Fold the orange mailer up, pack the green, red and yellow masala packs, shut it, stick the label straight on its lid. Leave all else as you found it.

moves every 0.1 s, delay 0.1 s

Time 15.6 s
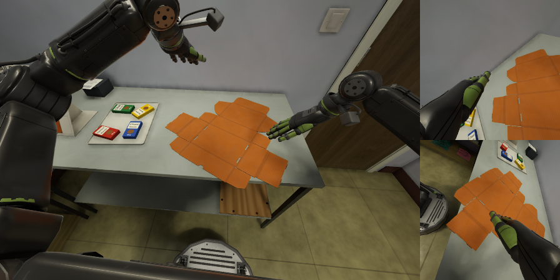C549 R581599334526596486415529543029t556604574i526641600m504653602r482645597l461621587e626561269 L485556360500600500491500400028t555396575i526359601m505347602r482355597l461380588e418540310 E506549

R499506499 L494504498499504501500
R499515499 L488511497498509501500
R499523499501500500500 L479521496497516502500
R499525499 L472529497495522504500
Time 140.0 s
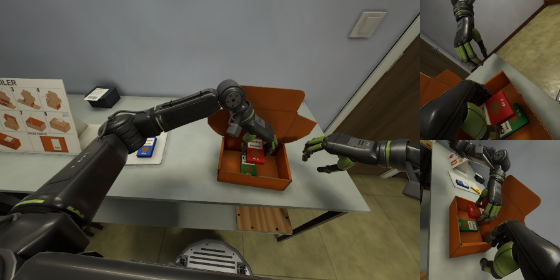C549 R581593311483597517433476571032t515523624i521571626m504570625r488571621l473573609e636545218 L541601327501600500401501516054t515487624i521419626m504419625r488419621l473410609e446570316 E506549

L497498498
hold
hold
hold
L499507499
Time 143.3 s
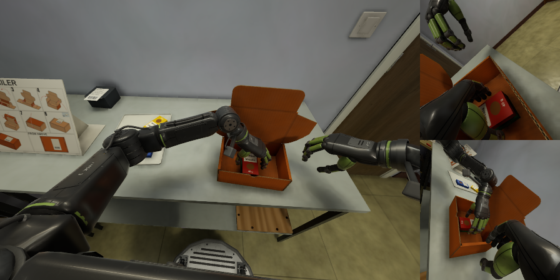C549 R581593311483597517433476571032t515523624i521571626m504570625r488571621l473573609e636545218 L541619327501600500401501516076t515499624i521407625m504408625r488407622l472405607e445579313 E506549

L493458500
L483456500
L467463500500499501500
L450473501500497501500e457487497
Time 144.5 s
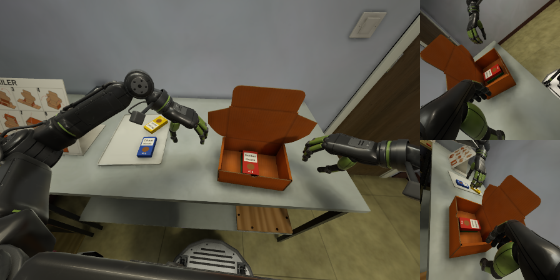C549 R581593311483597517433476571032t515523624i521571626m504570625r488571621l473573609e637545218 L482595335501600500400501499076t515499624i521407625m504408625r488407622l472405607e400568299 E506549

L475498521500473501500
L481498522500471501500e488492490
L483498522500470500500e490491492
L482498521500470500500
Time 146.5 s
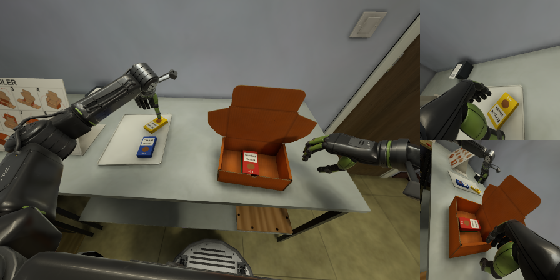C549 R581593311483597517433476571032t515523624i521571626m504570625r488571621l473573609e637545218 L439605385500600499568499427076t515499624i521407625m504408625r488407622l472405607e409567306 E506549

L490517511501483500500
L493511506501490500500
L497504502
hold
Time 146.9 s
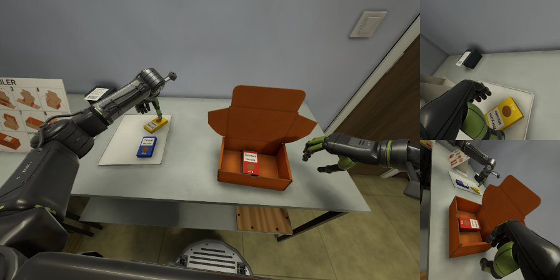C549 R581593310483597517433476571032t515523624i521571626m504570625r488571621l473573609e637545218 L436610388500600500580500439076t515499624i521407625m504408625r488407622l472405607e414569308 E506549

hold
hold
L499506499500500500500
L499514499e501503500
L499523499500499500500
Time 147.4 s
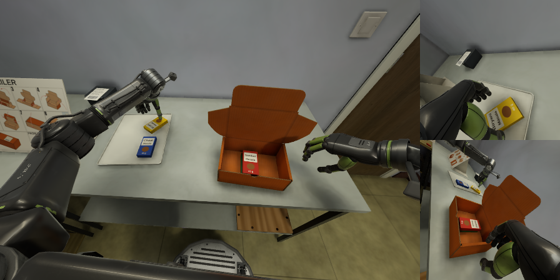C549 R581593311483597517433476571032t515523624i521571626m504570625r488571621l473573609e637545218 L436612389500600500580500439076t515499624i521407625m504408625r488407622l472405607e414570308 E506549

L499528499
L499526499
L499518499t500494500i500505500m500505500r500505500l500509502
L499509499l501511502
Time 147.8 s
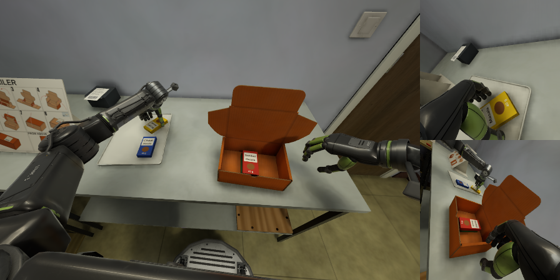C549 R581593310483597517433476571032t515523624i521571626m504570625r488571621l473573609e637545218 L435623389500600500580500440076t515499624i521407625m504408625r488407622l472406607e416574307 E506549

L499504499t500494500m500505500r500505500
Lt500495500i500505500m500505500r500505500l500506500
Lt500495500i500505500m500505500r500505500l500505500
Lt500495500i500505500m500505500r500505500l500505500
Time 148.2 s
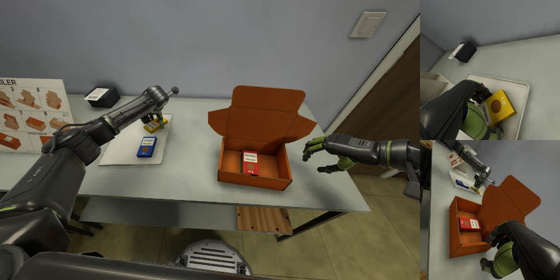C549 R581593310483597517433476571032t515523624i521571626m504570625r488571621l473573609e637545218 L435626389500600500580500440064t515492624i521413625m504414625r488413621l473417609e416575307 E506549

Lt500495500i500505500m500505500r500505500l500505500
Lt500496500i500505500m500505500r500505500l500505500
Lt500501500i500505500m501500500r500505500l500505500
Lt500496500i500501500m501500500r500504500l500498500
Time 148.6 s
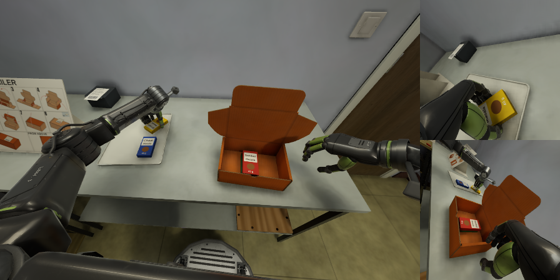C549 R581593310483597517433476571032t515523624i521571626m504570625r488571621l473573609e637545218 L435626389500600500580500440055t516489624i521419626m504419626r488419622l473424609e416575307 E506549

Lt500491500i500502500m500501500r500501500
Lt500488499
Li500503499m500503499l500499500
Li500505499l500501500
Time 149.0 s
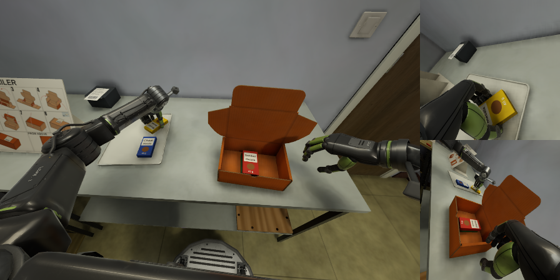C549 R581593311483597517433476571032t515523624i521571626m504570625r488571621l473573609e637545218 L435625389500600500580500440054t516487624i521418626m504418626r488419622l473422609e416575307 E506549

L499494499m500504499
L500488499i500505500
L501477497500503500500t499491499
L504468493500507500500
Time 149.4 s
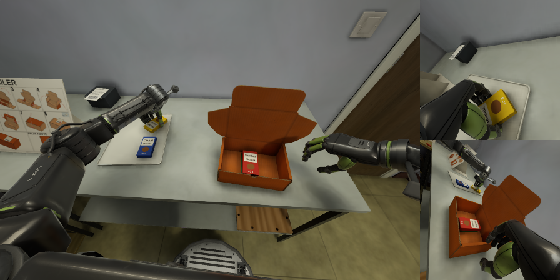C549 R581593310483597517433476571032t515523624i521571626m504570625r488571621l473573609e637545218 L436622388500600500580500439053t516487624i521419625m504419625r487419622l473423609e415573307 E506549

L508461488500515500500e481484494
L512460483500522500500e476483491
L514466479500526500500
L516476477500529500500
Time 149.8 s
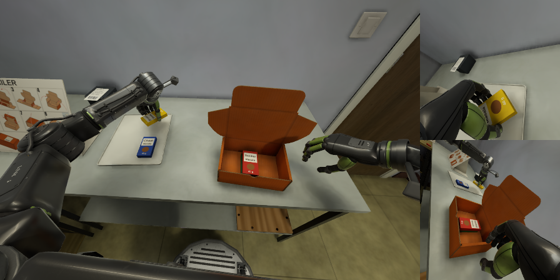C549 R581593310483597517433476571032t515523624i521571626m504570625r488571621l473573609e637545218 L439608384500600500565501424053t515487624i521419625m504419625r487419622l473423609e408568304 E506549

L517482477500531499500
L518487476499531499500
L518489476499531500500
L517489476500531500500
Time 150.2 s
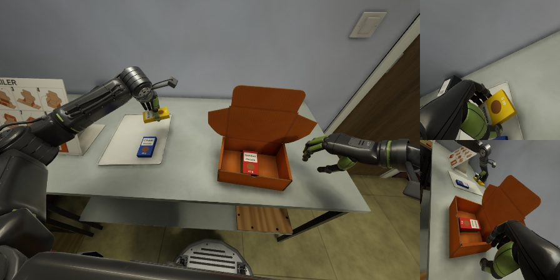C549 R581593311483597517433476571032t515523624i521571626m504570625r488571621l473573609e637545218 L448599373500600500520500402053t515487624i521419625m504419625r487419622l473423609e396565296 E506549

L517489476500531499500e485493487
L517489476500531499500
L517491477500530500500
L518495477499530500500
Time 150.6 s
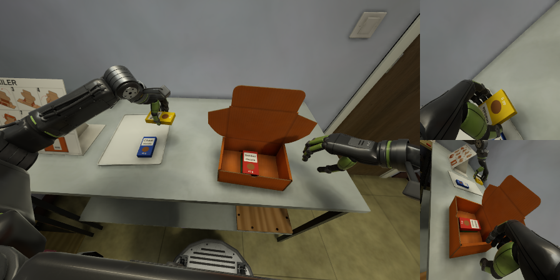C549 R581593311483597517433476571032t515523624i521571626m504570625r488571621l473573609e637545218 L456595363500600501472501404053t515487624i521419625m504419625r487419622l473423609e391563291 E506549

L518498476499531500500
L517500476500531499500
L517500476500531499500
L517500476500531500500
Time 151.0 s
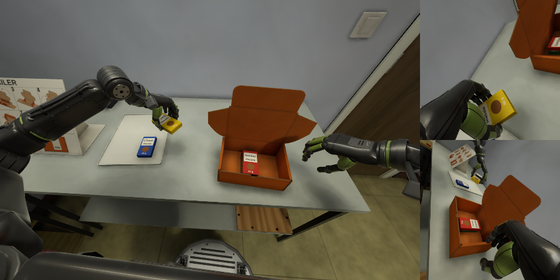C549 R581593311483597517433476571032t515523624i521571626m504570625r488571621l473573609e637545218 L463595354500600500436500423053t515487624i521419625m504419625r487419622l473423609e390564290 E506549

L518500476500531500500
L517501477500531500500
L517501477500531500500
L519500477500531500500e511502511
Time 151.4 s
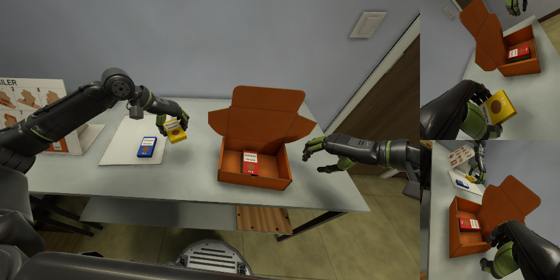C549 R581593311483597517433476571032t515523624i521571626m504570625r488571621l473573609e637545218 L471595344500600500408500460053t515487624i521419625m504419625r487419622l473423609e391566291 E506549

L525500478500527500500
L533500479500522500500
L547502481500516500500
L559501483500509500500
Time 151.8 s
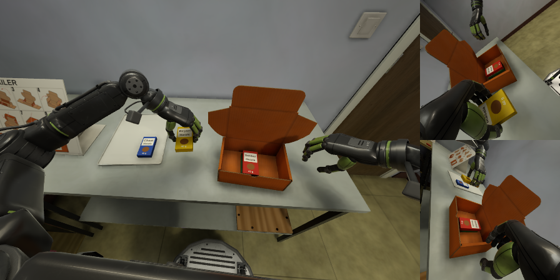C549 R581593311484597517433476571032t515523624i521571626m504570625r488571621l473573609e637545218 L485596334500600500400500503053t515487624i521419625m504419625r487419622l473423609e403568301 E506549

L566501485500505500500
L567502486500504499500e552500526
L564503488500503499500
L559504492500502499500
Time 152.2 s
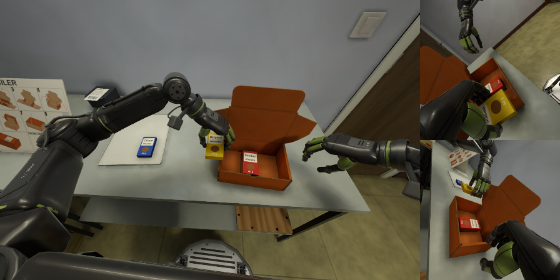C549 R581594311483597517433476571032t515523624i521571626m504570625r488571621l473573609e637545218 L511597328499600500401500512053t515487624i521419625m504419625r487419622l473423609e419569310 E506549

L553506495500502499500
L546507498501502499500
L533506499
L521503499
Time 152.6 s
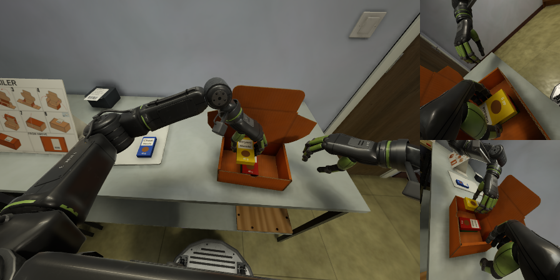C549 R581593311483597517433476571032t515523624i521571626m504570625r488571621l473573609e636545218 L535600326500600500401500515053t515487624i521419625m504419625r487419622l473423609e440570315 E506549

L509500500500500499500
hold
L499499499
hold
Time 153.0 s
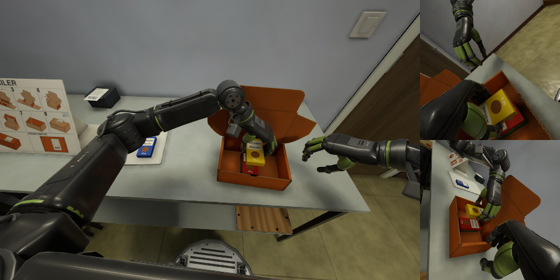C549 R581593311483597517433476571032t515523624i521571626m504570625r488571621l473573609e636545218 L541601326500600500401500516053t515487624i521419625m504419625r487419622l473423609e446570316 E506549

L499500499
L499505499
L499513500
L498523501
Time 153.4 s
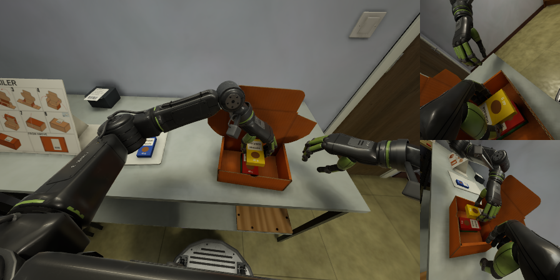C549 R581593311483597517433476571032t515523624i521571626m504570625r488571621l473573609e636545218 L541602326500600500401500516053t515487624i521419625m504419625r487419622l473423609e446571316 E506549

L498529501e499512497
L499527500
L500521500
L500513499
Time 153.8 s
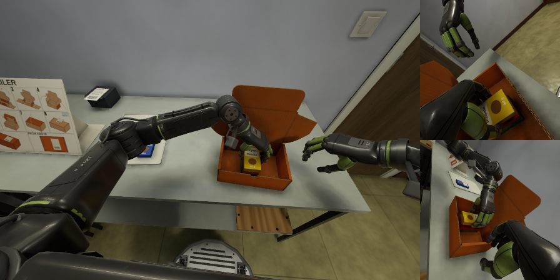C549 R581593311483597517433476571032t515523624i521571626m504570625r488571621l473573609e636545218 L541615327500600500401500516053t515487624i521419625m504419625r487419622l473423609e445577314 E506549

L499507499
hold
hold
hold
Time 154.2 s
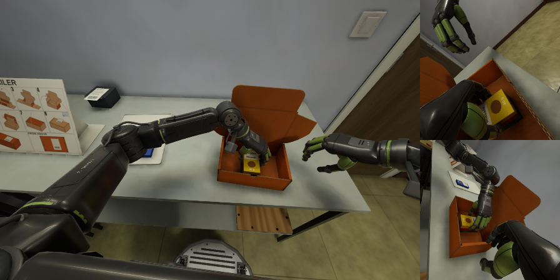C549 R581593311483597517433476571032t515523624i521571626m504570625r488571621l473573609e636545219 L541617327500600500401500516053t515487624i521419625m504419625r488419622l473423609e445578314 E506549

L499499499
Lt499491500m501503500
hold
hold
L499499499
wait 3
Lt499493500i500503500m500502500
Lt500498500i500501500m500501500r500501500
Lt500501500i500499500m500499500r500499500l500499500
Lt500503500i500496500m500496500r500496500l500496500
Lt500505500i500494500m500494500r500493500l500493500
